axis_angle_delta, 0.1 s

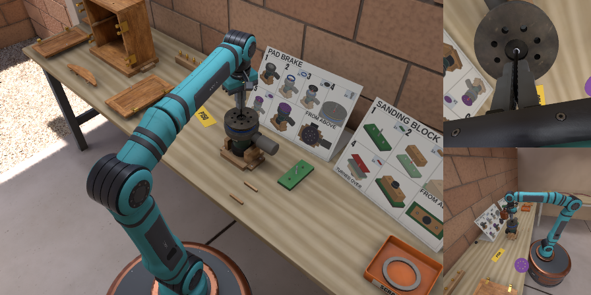R 505 37 249, 0 0 -100, -92 39 0, 5. Base. Camera -327 -559 1084, 54 45 -71, 60 -80 -5

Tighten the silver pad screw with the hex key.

position: 0.1 -0.2 0.0; rotation: 0.00 0.00 -1.00 34.0; gripper: 0.0
base: 0.0 0.0 0.0
